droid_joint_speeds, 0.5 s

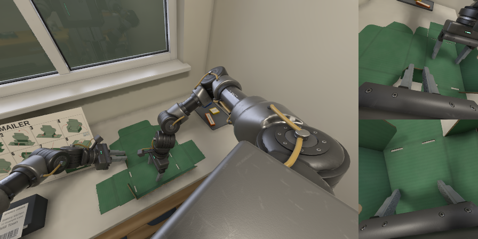R joints 76 42 -116 111 -39 -17 -108, 429 -196 787, 8 34 -94, 97 -24 0, 90. L joints 74 0 -111 52 -23 36 -125, 561 -121 849, -19 -77 -61, -97 23 0, 22. Torso joints 771. Base. Camera 105 -55 1469, 51 -49 -71, -69 -72 0

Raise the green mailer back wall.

[0.00, 0.00, 0.00, 0.00, 0.00, 0.00, 0.00, 0.18, -0.01, 0.13, 0.10, 0.32, 0.02, -0.25, 0.07, 0.30, 0.000, 0.000, 0.000, 0.000]
